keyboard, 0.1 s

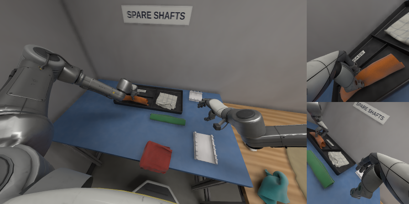R 282 460 360, -5 94 33, -16 -34 93, 60, tips 12 13 134, 25 89 135, 7 89 136, -11 90 132. L -158 580 619, -10 99 6, -22 4 -97, 14, tips 14 -26 135, 26 -55 136, 6 -58 139, -12 -55 129. Base. Head 12 46. Camera 632, 0 72 69, 100 0 0

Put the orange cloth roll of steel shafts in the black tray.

L> f1 s3 x14
